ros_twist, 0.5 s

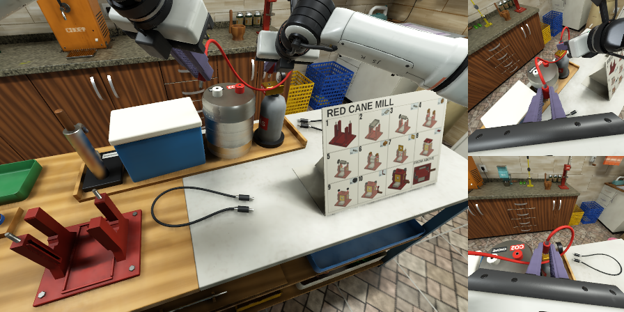R 734 -166 306, 82 -2 -58, -8 -99 -8, 17. L 575 22 362, 61 -29 -74, -48 -88 -5, 17. Base. Head -5 44. Camera 152 -7 526, 72 -6 -70, -9 -100 0

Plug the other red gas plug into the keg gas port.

right_twist: {linear: {x: 0.026, y: -0.011, z: -0.013}, angular: {x: -0.15, y: -0.11, z: 0.12}}
right_gripper: {position: 0.000}
left_twist: {linear: {x: 0.016, y: 0.007, z: 0.012}, angular: {x: -0.08, y: 0.00, z: 0.06}}
left_gripper: {position: 0.000}
cmd_vel: {linear: {x: 0.000, y: 0.000}, angular: {z: 0.000}}
head: {pan: 0.00, tilt: 0.00}
